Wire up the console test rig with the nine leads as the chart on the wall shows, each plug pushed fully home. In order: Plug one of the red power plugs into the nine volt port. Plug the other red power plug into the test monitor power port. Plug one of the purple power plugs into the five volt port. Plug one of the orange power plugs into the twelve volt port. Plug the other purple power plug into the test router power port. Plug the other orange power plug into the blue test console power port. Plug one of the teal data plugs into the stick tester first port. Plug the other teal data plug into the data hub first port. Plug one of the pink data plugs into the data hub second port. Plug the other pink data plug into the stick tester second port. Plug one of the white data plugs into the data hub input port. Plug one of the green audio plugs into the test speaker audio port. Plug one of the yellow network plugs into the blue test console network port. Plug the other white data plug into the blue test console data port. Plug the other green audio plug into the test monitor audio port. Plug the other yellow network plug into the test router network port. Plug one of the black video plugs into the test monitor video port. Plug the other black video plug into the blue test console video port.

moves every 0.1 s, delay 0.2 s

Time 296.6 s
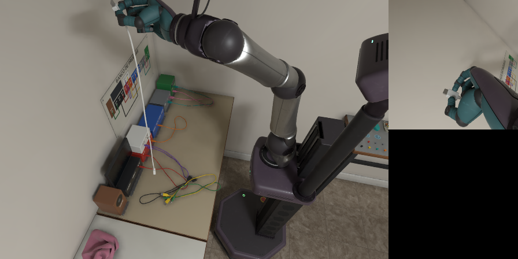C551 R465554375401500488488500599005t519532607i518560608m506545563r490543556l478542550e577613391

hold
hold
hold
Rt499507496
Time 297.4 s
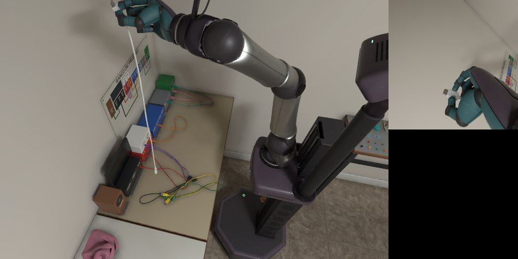C551 R465554375401500488488500599005t518532607i518560608m506545563r490543556l478542550e577613391

hold
hold
hold
hold
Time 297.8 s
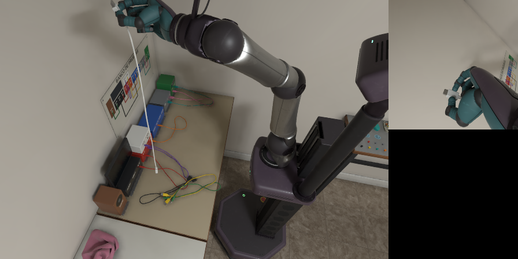C551 R465554375401500488488500599005t518532606i518560608m506545563r490543556l478542550e577613391

hold
hold
hold
hold
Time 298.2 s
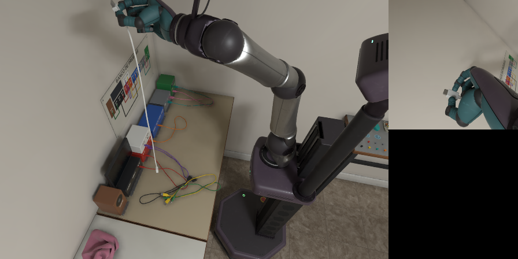C551 R465554375401500488488500599005t518532606i518560608m506545563r490543556l478542550e577613391

hold
hold
hold
hold
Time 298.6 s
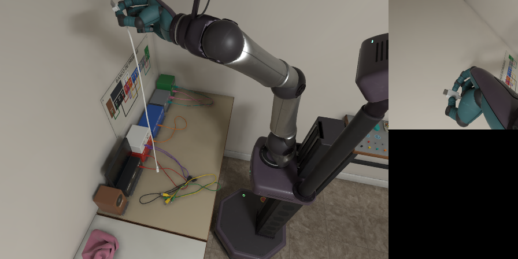C551 R465554375401500488488500599005t518532606i518560608m506545563r490543556l478542550e577613391

hold
hold
hold
hold
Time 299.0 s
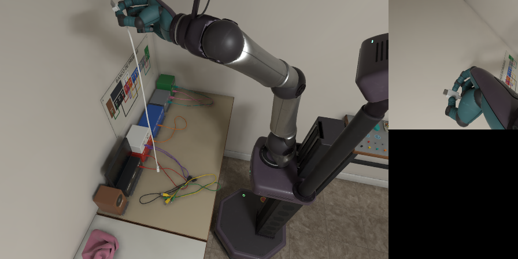C551 R465554375401500488488500599005t518532606i518560608m506545563r490543556l478542550e577613391

hold
hold
hold
hold
hold
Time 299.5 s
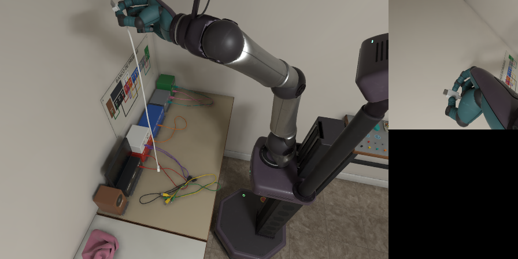C551 R465554375401500488488500599005t518532606i518560608m506545563r490543556l478542550e577613391

R502500501
R502503501e500504500
R502509502e500510500
R502517502e500518500
R502525502e502523501
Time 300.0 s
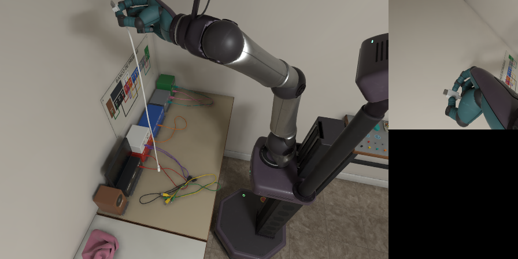C551 R465555375401500488488500599005t518532606i518560608m506545563r490543556l478542550e577613391

R502532501e506525502
R502531501e505526502
R502529501e503526501
R502525502e500527500
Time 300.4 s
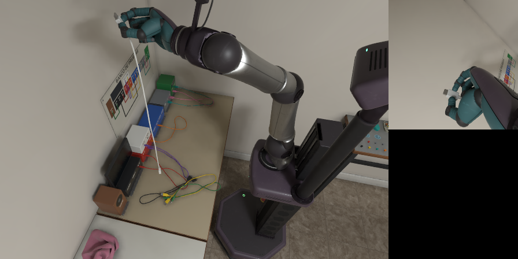C551 R465562375401500488488500599005t518532606i518560608m506545563r490543556l478542550e578619391

R502526501e499527500
R502526501e500527500
R502526501e499527500
R502526501e500527500
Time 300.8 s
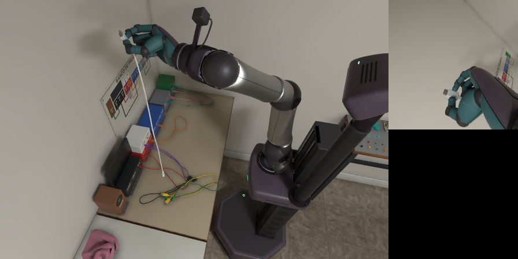C551 R465571375401500488488500599005t518532606i518560608m506545563r490543556l478542550e578628391

R502526501e500527500
R502526501e500527500
R502525502e499527500
R502525502e499527499
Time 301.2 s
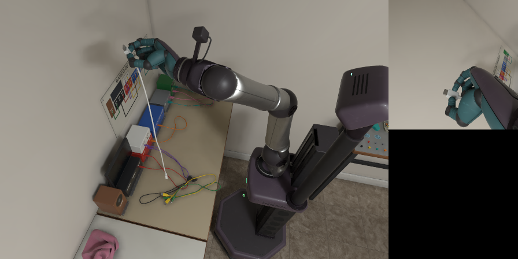C551 R465580375401500488488500599005t518532606i518560608m506545563r490543556l478542550e578636392

R502526502e499528499
R501527501e499528499
R502524501e497529499
R502519501e494528497
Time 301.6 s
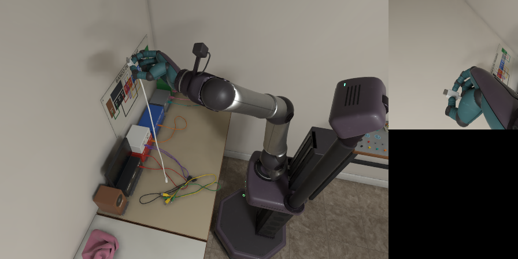C551 R465588375401500488488500599005t518532606i518560608m506545563r490543556l478542550e578645391

R502511501e494520497
hold
hold
R502500502
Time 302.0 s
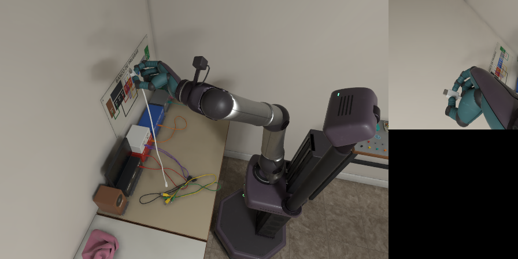C551 R465595375401500488488500599005t518532606i518560608m506545563r490543556l478542550e577654391

hold
hold
hold
hold
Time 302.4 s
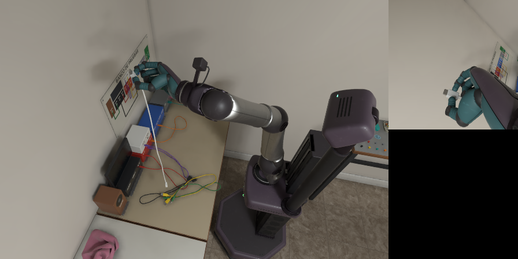C551 R465596375401500488488500599005t518532606i518560608m506545563r490543556l478542550e577655391

hold
hold
hold
hold
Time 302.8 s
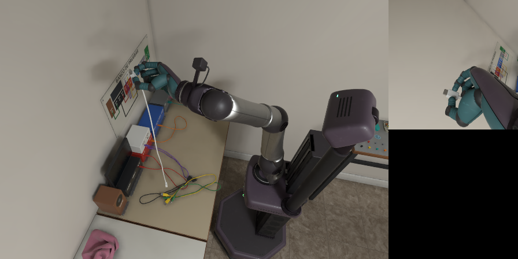C551 R465596375401500488488500599005t518532606i518560608m506545563r490543556l478542550e577655391

hold
R507500511502506500500
R512501521503513500500
R518502531504521501500
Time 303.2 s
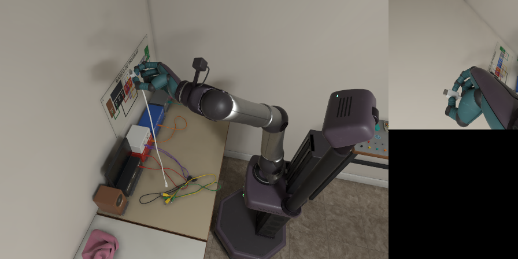C551 R465596375401500488488500599005t518532606i518560608m506545563r490543556l478542550e577655391

R520502536505525501500
R521502538506528501500
R521502540506528500500
R522502541506529500500
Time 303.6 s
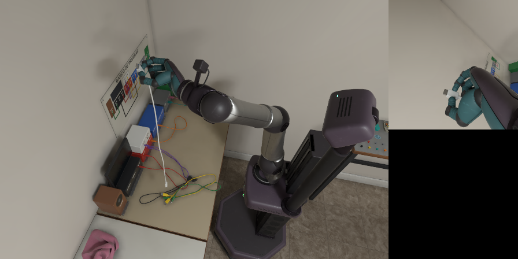C551 R469596384400500506506496600005t518532606i518560608m506545563r490543556l478542550e578654390

R523503542506529499500
R523503544506529499500
R524503546506528498500
R526502550507527499500
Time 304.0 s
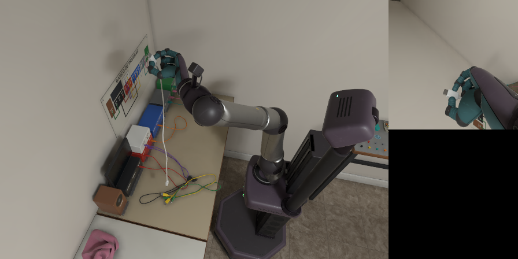C551 R476597398407498537537489592005t518532606i518560608m506545563r490543556l478542550e576655389

R528501554508526499500
R531500558509525499500
R531500560509525498500
R532500560509525498500
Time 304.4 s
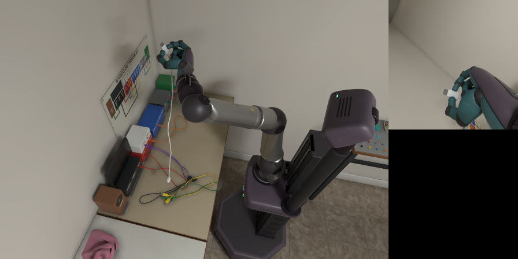C551 R483598414422495562562482576005t518532606i518560608m506545563r490543556l478542550e576655390

R531499560508524496500
R530499558504522492500
R529499556500519488500
R529499553496517485500
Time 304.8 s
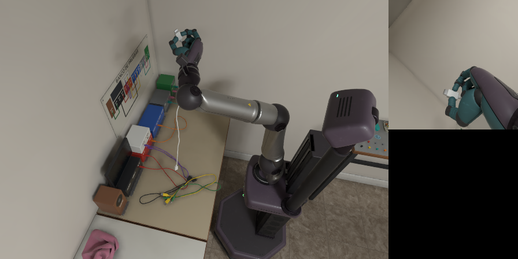C551 R493598434442490580580473554005t518532606i518560608m506545563r490543556l478542550e579654393

R528499551494516484500
R527500548493516484500
R524502546492515484500
R522506542492515484500
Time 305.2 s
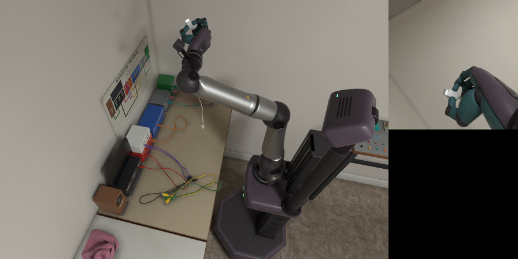C551 R503598452458498591584462538005t518532606i518560608m506545563r490543556l478542550e580654395

R520511537492515484500
R516520530491515486500
R512529522491514487500
R508538515490513489500
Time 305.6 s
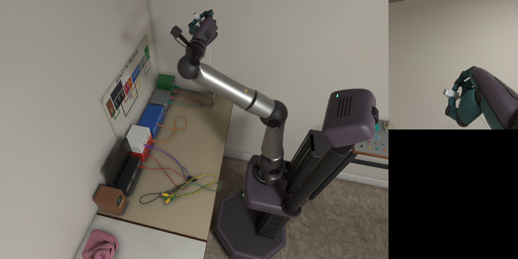C551 R510600466475512596582449528005t518532606i518560608m506545563r490543556l478542550e578654397

R506545509490512489500
R505549506490513490500
R503552504490513490500
R502553504490513490500
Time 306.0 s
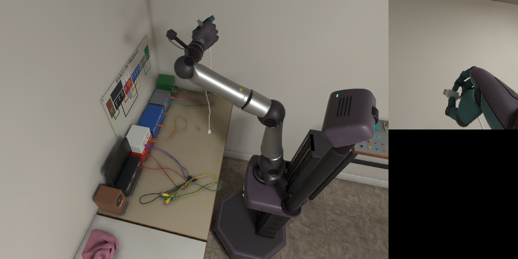C551 R513612472492524597578441521005t518532606i518560608m506545563r490543556l478542550e576655398

R502554505489512490500
R504554509489512490500
R506554514490512490500e489504508
R508554523493509493500
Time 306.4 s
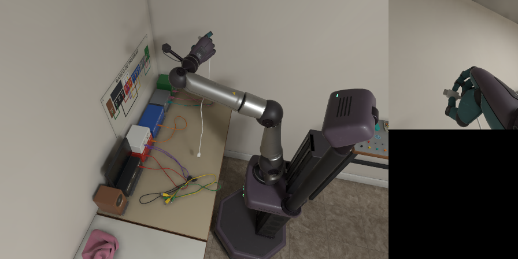C551 R514629473509534594573434517005t518532606i518560608m506545563r490543556l478542550e574655398

R510554532
R511555540
R511556546
R508558549
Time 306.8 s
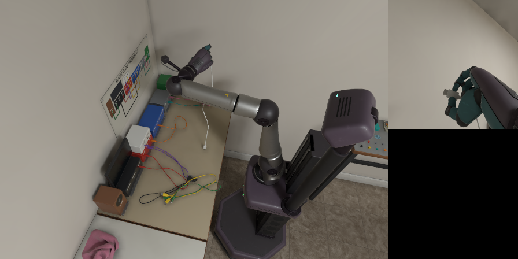C551 R516647479522540589569429515005t518532606i518560608m506545563r490543556l478542550e572656400

R505559551
R501560550
R499560548
R497559545
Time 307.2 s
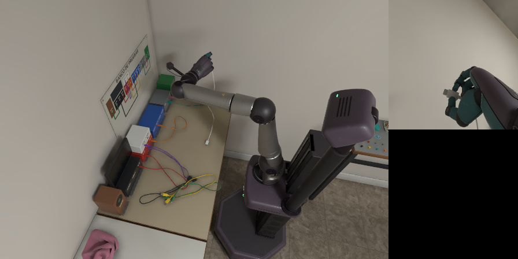C551 R519665494523541589568429515005t518532606i518560608m506545563r490543556l478542550e569657404

R495556541498500501500
R493551535495499502500
R492546529491498504500
R491541523488498505500
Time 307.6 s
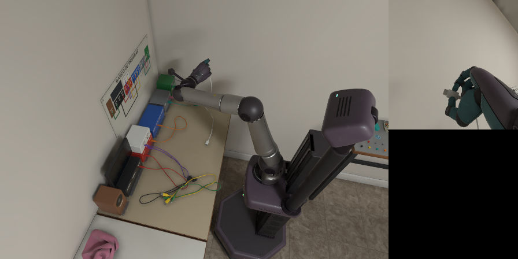C551 R517685509523541588569429516005t518532606i518560608m506545563r490543556l478542550e559662410

R491538518487497505500
R490536515486497505500e493508517
R489534514486497504500
R489533513485497504500
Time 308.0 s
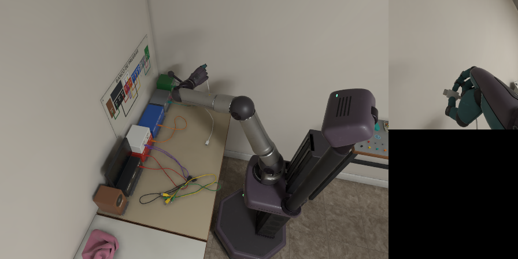C551 R514699518519551584571434524005t518532606i518560608m506545563r490543556l478542550e553666416

R489533513485497504500
R489533513485498503500
R489533513486498503500
R489534513486498502500
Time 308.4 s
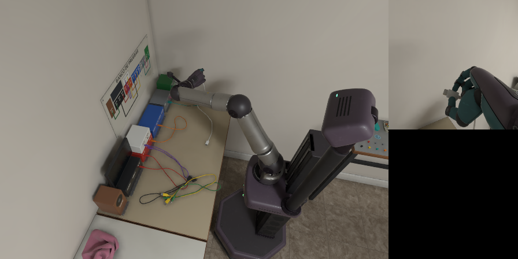C551 R510711522514565575573442536005t518532606i518560608m506545563r490543556l478542550e551669421

R489535513485497502500
R488539513485497502500
R486544513485496502500
R484551514486492506500e496515524
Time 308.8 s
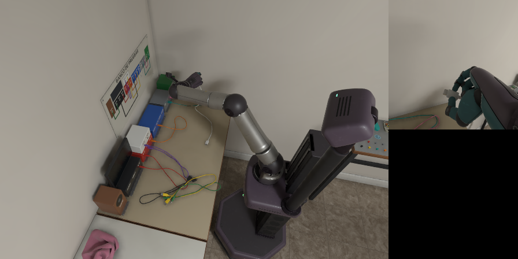C551 R506723526511576564573450547005t518532606i518560608m506545563r490543556l478542550e548673426

R482558514486488510500e503511524
R482565514486485514500
R481569513485483516500
R480571513485483516500
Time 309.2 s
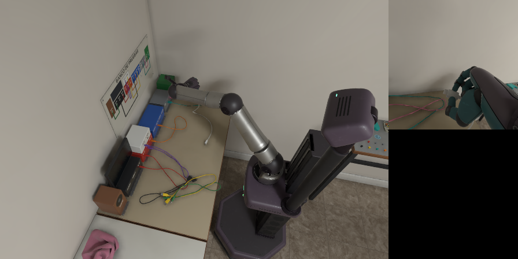C551 R500739530503586551571462559005t518532606i518560608m506545563r490543556l478542550e547678433

R480570512484483515500
R481567512486485513500e506523534
R483561511487487510500
R489543507492491507500
